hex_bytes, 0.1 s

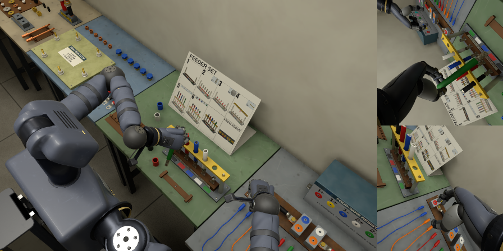R 220 1025 448, 0 100 0, 20 0 98, 50, tips 15 14 124, 24 79 125, 7 79 125, -10 40 66, -21 39 59. L -38 935 665, 19 54 82, -90 -24 36, 12, tips 16 -33 124, 23 -60 125, 7 -59 125, -10 -43 56, -22 -42 51. Base. Camera 2027, 0 80 60, 100 0 0

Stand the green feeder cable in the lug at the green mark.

8008008008008008007B280080080080080080080080080080080080080080080077E70779386F6A579CFF7800800800800800800800800800800800800800800800800800800
